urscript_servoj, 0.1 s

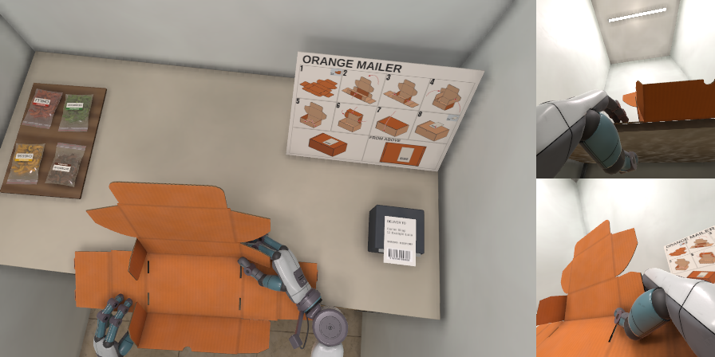R joints 51 13 -5 65 98 -49 -35, 885 -115 921, 21 89 -42, 84 6 55, 5, tips 38 55 146, 29 80 154, 6 80 154. L joints 21 8 -8 80 8 42 23, 729 169 820, 94 -35 -5, -16 -30 -94, 69, tips 22 -20 153, 32 -103 154, 10 -116 154. Torso joints 497. Base. Camera 783 -181 1895, 31 4 -95, 12 -99 0
servoj([0.8935, 0.2218, -0.0905, 1.1419, 1.7106, -0.8577, -0.6139]) # right
rq_move(245) # right
set_thumb([0.038, 0.055, 0.146]) # right
set_index([0.029, 0.080, 0.154]) # right
set_middle([0.006, 0.080, 0.154]) # right
servoj([0.3687, 0.1400, -0.1419, 1.3883, 0.1473, 0.7343, 0.4038]) # left
rq_move(108) # left
set_thumb([0.022, -0.020, 0.153]) # left
set_index([0.032, -0.103, 0.154]) # left
set_middle([0.010, -0.116, 0.154]) # left
set_torso([0.497])
set_base([0.000, 0.000, 0.0000])

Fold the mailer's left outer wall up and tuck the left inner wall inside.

servoj([0.8887, 0.2214, -0.0927, 1.1373, 1.7062, -0.8583, -0.6165]) # right
rq_move(196) # right
set_thumb([0.022, 0.033, 0.153]) # right
set_index([0.030, 0.080, 0.154]) # right
set_middle([0.006, 0.081, 0.154]) # right
servoj([0.3681, 0.1387, -0.1429, 1.3763, 0.1455, 0.7240, 0.4002]) # left
rq_move(145) # left
set_thumb([0.022, -0.021, 0.153]) # left
set_index([0.029, -0.082, 0.154]) # left
set_middle([0.006, -0.071, 0.148]) # left
set_torso([0.494])
set_base([0.000, 0.000, -0.0003])
